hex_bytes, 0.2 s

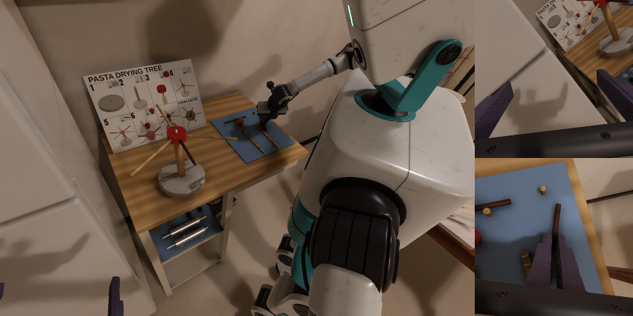R 189 691 934, -9 87 48, 98 0 18, 8. L -221 399 96, -38 33 87, 88 43 21, 128. Base. Camera 716, 6 72 69, 100 -9 0

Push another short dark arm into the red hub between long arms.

85F7FE74E800800800FFF800800800800800800000800800800
